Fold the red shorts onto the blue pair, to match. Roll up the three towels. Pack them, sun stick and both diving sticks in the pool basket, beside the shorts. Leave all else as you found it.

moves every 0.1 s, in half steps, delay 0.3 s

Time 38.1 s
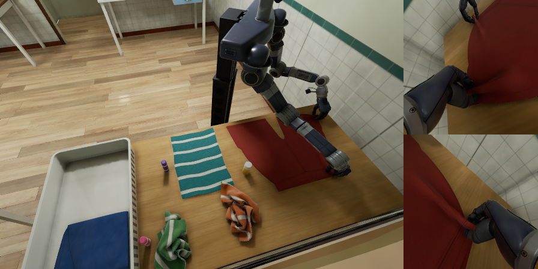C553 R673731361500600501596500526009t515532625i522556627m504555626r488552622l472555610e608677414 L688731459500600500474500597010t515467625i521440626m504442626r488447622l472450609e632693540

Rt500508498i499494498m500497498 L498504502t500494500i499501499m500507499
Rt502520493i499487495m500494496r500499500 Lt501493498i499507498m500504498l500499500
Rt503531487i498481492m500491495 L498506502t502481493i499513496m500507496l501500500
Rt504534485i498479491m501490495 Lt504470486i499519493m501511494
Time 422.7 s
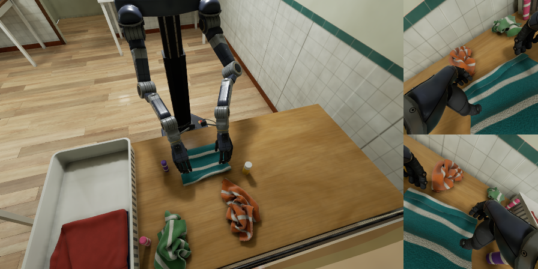C553 R477716365519598497527492404068t515506625i521588625m504588626r487588622l473589609e416671459 L518716377486598488473508596068t515495624i521412625m504411625r488412622l472410609e541660485

R489500541511500504500 L489500541511500502500
R489504541511500502500 L489504541511500504500
R489508541513500503500 L489506541511500504500e507504513
R489510541513500503500 L489510541513500503500
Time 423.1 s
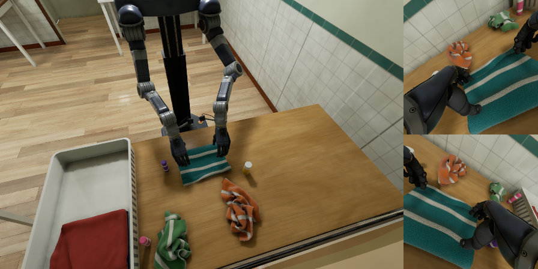C553 R474716375517599504526499404068t515506625i521588625m504588626r487588622l473589609e414675463 L516716387484599495473501596068t515495624i521412625m504411625r488412622l472410609e543663491

R490512537511500504500 L490514537513500503500
R493510522507500503500 L493510522
R498502509
hold
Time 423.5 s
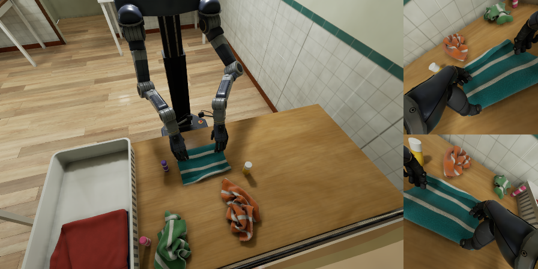C553 R472718384514598512526508404068t515506625i521588625m504588626r487588622l473589609e412677467 L513718396481598503473492596068t515495624i521412625m504411625r488412622l472410609e544665494

L500498502
hold
hold
R498500500
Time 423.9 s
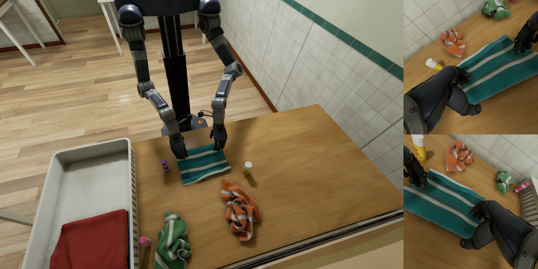C553 R471719386514598514526510404068t515506625i521588625m504588626r487588622l473589609e412677468 L513719398481598505473490596068t515495624i521412625m504411625r488412622l472410609e544665494

R500500498 L500500500
hold
hold
hold
R498516502495500497500 L500516500494502499500
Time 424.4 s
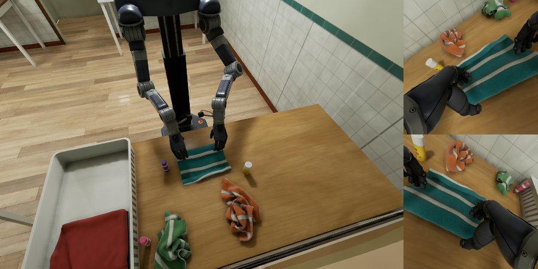C553 R471719385514598514526510404068t515506625i521588625m504588626r487588622l473589609e412677467 L513719397481598505473489596068t515495624i521412625m504411625r488412622l472410609e544665494

R500532502491498496500 L502532498489502498500
R500532502491500498500 L502532500491500498500
R498524502496500499500 L500526502495500497500
R498522502498500498500 L498522502
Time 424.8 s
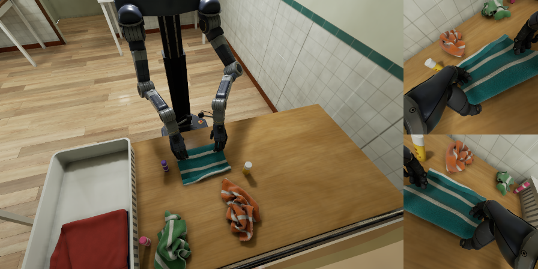C553 R472723385515598511527507404068t515506625i521588625m504588626r487588622l473589609e412678469 L513723397481598502474493596068t515495624i521412625m504411625r488412622l472410609e543667496

R498518500 L498518502
R500516502 L500516502
R500514502 L500514502
R498510502 L498510502
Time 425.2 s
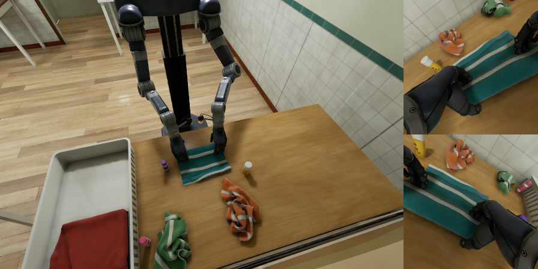C553 R472728385516598509527504404068t515506625i521588625m504588626r487588622l473589609e411679471 L513728397482598500474496596068t515495624i521412625m504411625r488412622l472410609e542668497

R498506502 L498504502
L498502502r500499500
Lm500500501
hold
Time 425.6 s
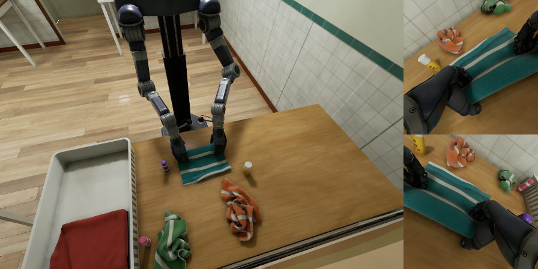C553 R472730385516598508527504404068t515506625i521588625m504588625r487588622l473589609e412679471 L514730397482598499474496596068t515495624i521412625m504412625r488412621l472410609e541669497

hold
R498504502t500504500i500495500m500495500r500495500l499497500 L498504500t500494500i500505500m500505500r500505500l500504500
R498504502502500502500 L498504500500498502500l500504500
Rt500504500i500495500m500495500r500495500l500498500 L498504502t500494500i500505500m500505500r500505500l500502500
Rt500504500i500495500m500495500r500495500l500501499 Lt500495500i500505500m500505500r500505500l500498499
Rt500504500i500495500m500495500r500495500l499503498 Lt500496500i500505500m500505500r500505500l499497498
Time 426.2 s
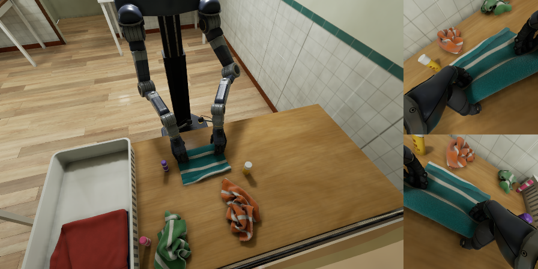C553 R472730385516598508527504404062t515508625i521584625m504585625r488585621l473584611e412679471 L513730396482598499473496596060t515490624i521416625m504415625r488415621l473416611e541669497

Rt500504500i500495500m500495500r500495500l499506498 Lt500496500i500505500m500505500r500505500l499495498
Rt500504500i500495500m500495500r500495500l499508498 Lt500496500i500505500m500505500r500505500l499492498
Rt500504500i500495500m500495501r500495500 Lt500496500i500505500m500505500r500505500
Rt500504500i500495500r500495500 Lt500496500i500505500m500504500r500505500
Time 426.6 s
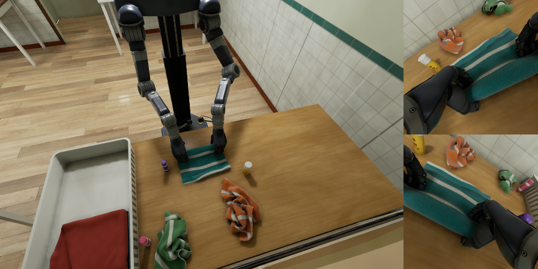C553 R472730385515598508527504404052t515513625i521579625m504580625r488580621l473583611e412679471 L513730396482598499473497596050t515485624i521421625m504420625r488420621l473417611e541669497

Rt500504500i500495500m500495500r500495500 L499502504t500496500i500505500m500504500r500505500
Rt500505500i500495500m500495500r500495500 Li500505500m500504500r500504500
Ri500495500m500495500r500495500 Lt500496500i500505500m500504500r499505500
Rt500505500i500494500m500495500r500495500 Li500505500m500504501
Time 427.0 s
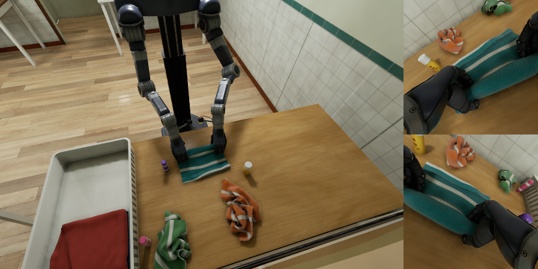C553 R472730385515598509527504404042t515517625i521573626m504575625r488574622l472590609e412679471 L513730396482598499473496596040t515481624i521427625m504424625r488425621l472410609e541669497

Rt500505500i500494500m500495500r500495500 L498500502t500497500i500506500m500504501r500504500
R498500502t500505500i500494500m500495500r500495500 Lt500496500i500506500m500504500r500504500
Rt500505499i500494499m500496500r500495500 Li500506500m500505500r500504500
Rt499506499i500493499m500496500r500495500 Lt500496500i500506500m500505500r500504500
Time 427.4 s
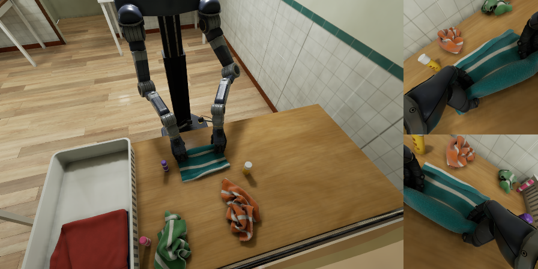C553 R472730385515598509527504404031t515522625i521567626m504569625r488568622l472590609e412679471 L513730396482598499473496596032t515478624i521433626m504429625r488429621l472410609e541669497

Ri500493499m500496500r500495500 Lt500496500i500507499m500505500r500504500
Rt500505500m500496500r500495500 Lt499495500i500507499m500505500r500504500
Rt500501499i499493499m500495500r500495500 Lt499495500i500507500m500505500r500504500
Rt501501499i499498499m500495500r500494500 Lt499494500i500506500m500505500r500504500
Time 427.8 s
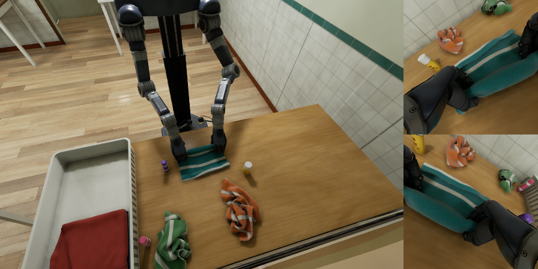C553 R472730385515598509527505404025t515524625i522563626m504564625r488563622l472590609e412679471 L513730396482598499473496596023t516475625i521440626m504435625r488434621l472410609e541669497

R498500502m500495500r500494500 Lt500493499i500507499m500505500r500504500
Rt501502500m500495500r500494499 L501500504t500498499i500509498m500505500r500504500
Rt500502500m500494500r500494499 Li499504499m500506500r500505500
Rt500502500i501500500m500494499r500494499 Li499503499m500506499r500505500
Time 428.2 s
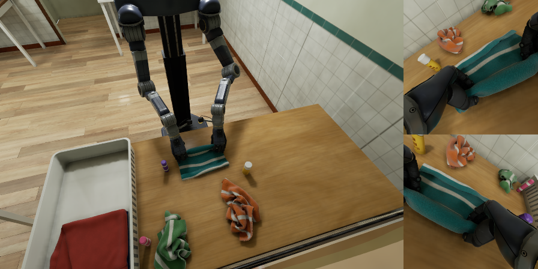C553 R472730385515598509527505404024t515521624i521561625m504560626r488557622l472590609e412679471 L513730396482598499473496596017t515474625i522444627m504440626r488439621l472410609e541669497

Rm500493499r500495500 Lm500507499r500505500
R498500502m500493499r500495500 Lt500496499m500507499r500505500
Rt500505499i499500500m500498499r500501500 Lm500507499r500505500
Rt501517497i499494498m500496497 Lt500489498i500507498m501503498r500508500
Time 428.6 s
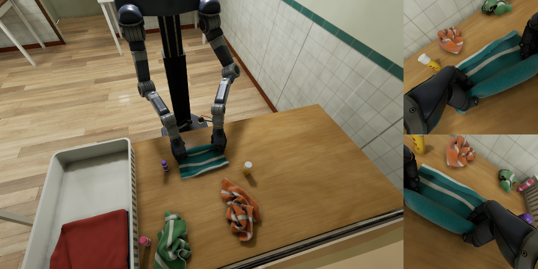C553 R472730385515598509527505404024t515519625i522561625m504556626r488551622l472590609e412679471 L513730396482598499473496596017t515477625i521445626m504444626r488444622l472410609e541669497

Rt502529493i499487496m500493496l500499500 Lt501477494i499513495m501505496l500501500
Rt503535488i499484494m500490495 Lt502467489i498518492m501508495
Rl500499500 Lt503466487i498518491m501509495l500502500
Rt503527490i499487495m501490496r500498499l500498501 Lt502468488i496517492l500502501
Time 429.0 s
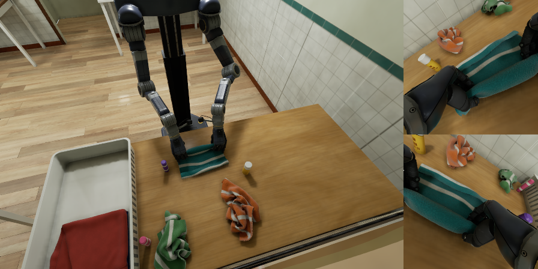C553 R472730385515598509527505404019t515523624i521559625m504555626r488552622l472590609e412679471 L513730397482598499473496596013t516475625i521447626m504447626r487451623l472410609e541669497

Ll500503501
Rt503524491i500486495m501489496r500497500 Lm500509496l500502500
Rt503525490m501489495r500497500l501501500 Ll501500500
Rt503526490i499485494m501488495r500497500 Li493516493l500499500
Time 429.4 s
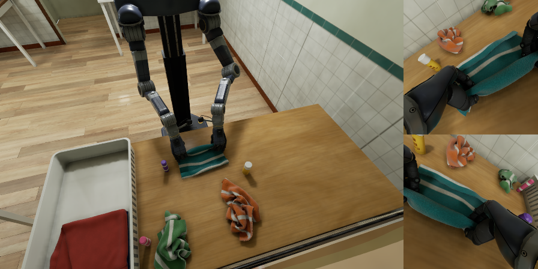C553 R472730385515598509527505404006t515533623i520555624m504553625r488551622l472588610e412679471 L513730397482598499473496596008t518471624i526449625m505448625r487451623l472413610e541669497

Rr500497499 Lt501469488
Rt503527489i499485494r500497499 Li493517493l500499500
Ri500484494m502488495 L500502502t501468488i494518492m500510495l500499500
R498498502498500500500t503528489 L500498502
R498490502496500499500m503488494 L500490502498500498500t501467487i495519491m500511495l501499500e508496500
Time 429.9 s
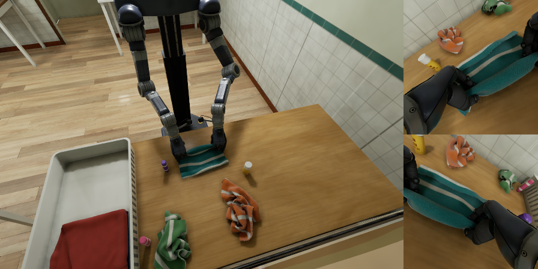C553 R472730385516598509527505404006t515533623i520555625m502552626r487549622l472587610e412679471 L513730397482598499473496596008t518471624i525449626m505448625r487451623l472413610e541669497

R498480500493500497500t503529488i499484493m503487494 L502480502493500497500i496520491
R498474500493500497500t503529488i499483493 L503474503491500498500
R498470502491502498500t502529488 L501470504493500497500
R498466502491502498500 L500468502493500497500
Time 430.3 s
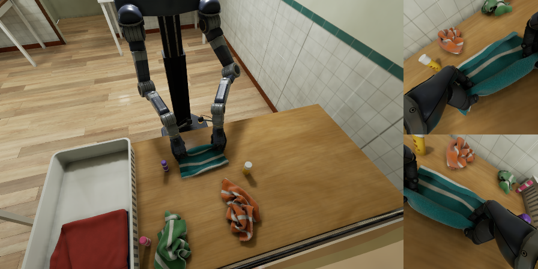C553 R472729385516598507527503404005t516532624i520554625m504551626r487548622l472587610e411680472 L513729396483598498473497596007t517470624i521448626m505448626r487452623l472412609e542669498

R498466500493500497500 L500466502493500497500
R498464500493500497500 L501464504494500499500
R497462503491500498500 L501462504492500500500
R497458507491500498500 L499458506491500498500
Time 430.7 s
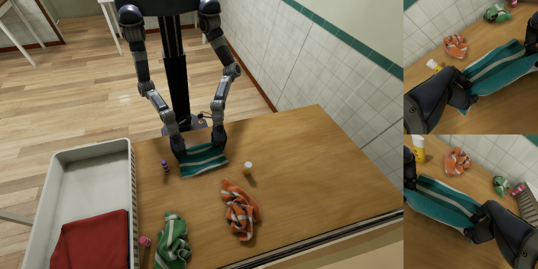C553 R472722385518598501526496404005t517532624i517553625m506550627r487548622l472587610e410681474 L514722396484598492473503596007t517470624i520448626m504448626r487452623l473412610e543670500

R496454511491500498500 L498454511491500496500e510498508
R495448513491500498500 L497448513491500498500
R493446516491500498500e489504506 L496446517491500498500
R492444520489500498500 L494444522491500498500
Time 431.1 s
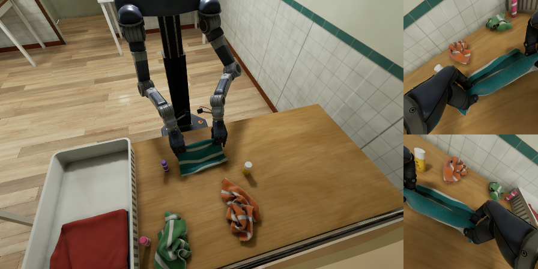C553 R472713385520598495526490404005t517532624i517553625m506551627r487548622l472587610e409682476 L514713397486598486473509596007t517470624i520448626m504448626r487452623l473412610e545670503

R493444524489500498500 L493442524491500498500i498522490
R493444526491500498500 L493442526491500498500m501512494
R491446526491500498500 L493448526491500498500
R492452528491500498500 L492452528491502498500i497521490e505502515
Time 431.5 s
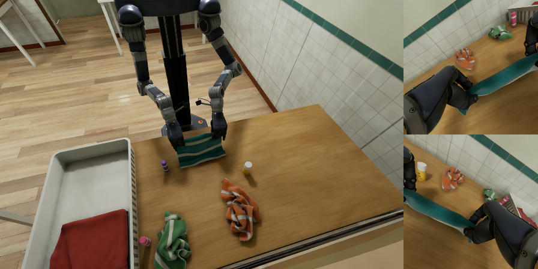C553 R470701389521597488526482405005t517532624i517553625m507551627r487548622l472587610e408683479 L513701400488597480474516595007t517470624i521448626m504448626r487452623l473412610e546671507

R492458530493500497500 L492456530491500498500m498512494e506502517
R491460533493500497500 L491460533491500498500
R489462535494500499500 L489464535493500497500
R488466539494500499500 L488466539493500497500
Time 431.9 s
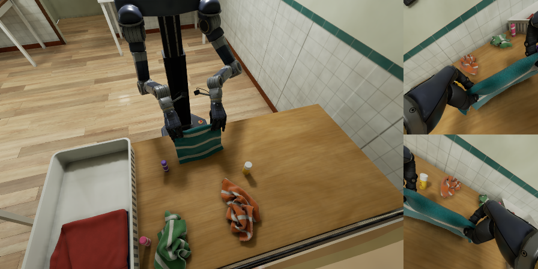C553 R469690394523596482526476406005t517532624i517553625m507551627r487548622l472587610e407685483 L511690406489596473474523594007t518469624i522447626m507448627r487452623l473412610e547673511

R487468544494500499500 L489466543493500497500r500501499
R486470548493500497500 L486468548496500499500
R487472552493500497500t502530488 L487470552496500499500e492512528
R485474554494500499500 L485474554493500497500l500499500e489514535
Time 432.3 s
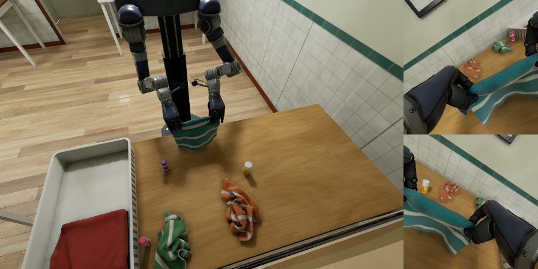C553 R467682402524594477525471408005t517533624i517553625m507551627r487548622l472587610e406686489 L509682414491594468474529592007t517469624i521447626m503448627r487452623l473412610e545675516

R487480544496500499500 L487480544
R493490522 L494490522498500500500
Ri502483492
L500500500i498523490
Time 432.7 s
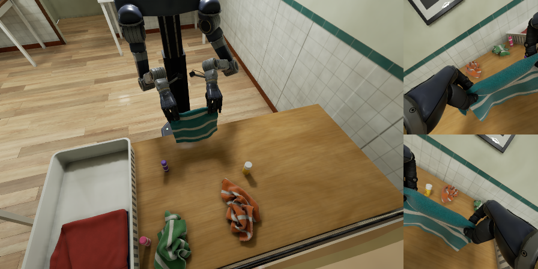C553 R464676413526593473525466409005t517533624i517554625m507551627r487548622l472587610e405688498 L506676425492593464475533591007t517469624i521447627m503448627r487451623l472411609e542678523

hold
hold
hold
hold
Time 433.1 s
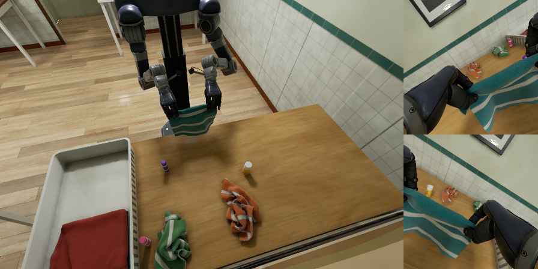C553 R464676414526593473525466409005t517533624i517554625m506551627r487548622l472587610e405688498 L506675426492593464475533591007t517469624i521447626m503448627r487451623l472411609e542679523

hold
hold
hold
hold
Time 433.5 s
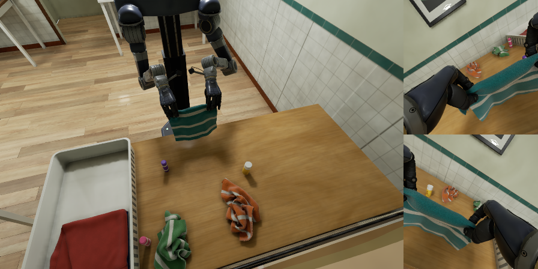C553 R463675415526593473525466409005t517533624i517554625m507551628r487548622l472587610e405688498 L506675426492593464475533591006t517469624i521447626m503448627r487451623l472411609e542679523

R498498502498500500500
hold
hold
hold
